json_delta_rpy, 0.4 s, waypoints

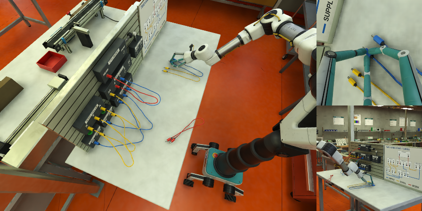R 640 -500 13, 70 -18 -70, -67 17 -72, 8, tips 0 -14 199, 9 -1 196, -9 -1 196. Base. Camera 484 374 899, 14 -47 -87, -95 -31 2

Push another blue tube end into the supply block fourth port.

{"arm": {"position": {"x": 0.0, "y": 0.0, "z": 0.3}, "grip": 0.07, "thumb": {"thumb_x": 0.0, "thumb_y": 2.0, "thumb_z": 0.0}, "index": {"index_x": -20.0, "index_y": -4.3, "index_z": -8.4}, "middle": {"middle_x": 20.0, "middle_y": -2.9, "middle_z": -8.0}}}
